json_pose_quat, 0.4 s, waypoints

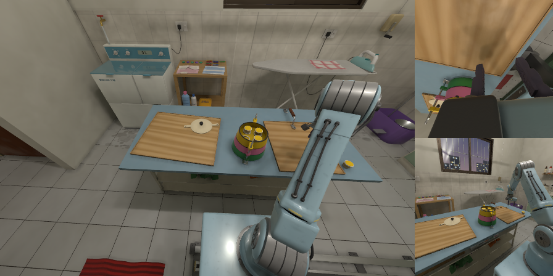R 534 -332 149, 0 0 -100, -88 -48 0, 51. Base. Camera 19 188 675, 67 3 -74, 4 -100 0
{"arm": {"position": [0.534, -0.332, 0.149], "rotation": [0.001, -0.860, 0.510, 0.003], "gripper": 0.051}, "base": [0.000, 0.000, 0.000]}

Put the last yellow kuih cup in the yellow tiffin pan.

{"arm": {"position": [0.496, -0.471, 0.116], "rotation": [0.000, -0.863, 0.506, -0.001]}}
